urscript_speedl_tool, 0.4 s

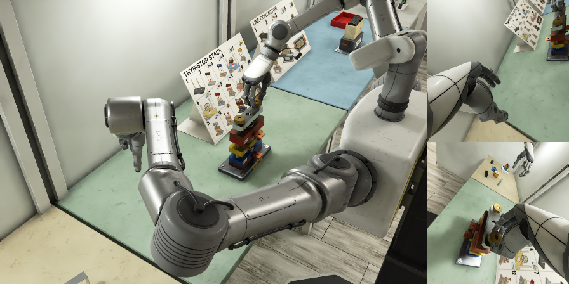R 145 761 1195, 0 100 0, -74 0 -67, 27, tips 15 28 134, 26 71 135, 8 70 136, -11 46 60. L -198 702 834, 0 100 0, 25 0 -97, 69, tips 12 -8 134, 26 -93 136, 7 -93 135, -11 -44 71. Base. Camera 987, 0 62 79, 100 0 0

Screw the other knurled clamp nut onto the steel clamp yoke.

speedl(in_tool([0.003, 0.004, -0.001, 0.00, 0.00, -0.48]), a=5) # right
rq_move(181) # right
set_thumb([-0.002, -0.035, 0.007]) # right
set_index([0.004, 0.024, 0.006]) # right
set_middle([0.001, 0.017, 0.004]) # right
set_ring([0.000, 0.000, 0.000]) # right
speedl(in_tool([0.001, 0.001, -0.001, 0.00, 0.00, 0.00]), a=5) # left
rq_move(85) # left
set_thumb([0.000, 0.000, 0.000]) # left
set_index([0.000, 0.000, 0.000]) # left
set_middle([0.000, 0.000, 0.000]) # left
set_ring([0.000, 0.000, 0.000]) # left
set_base([0.000, 0.000, 0.000])
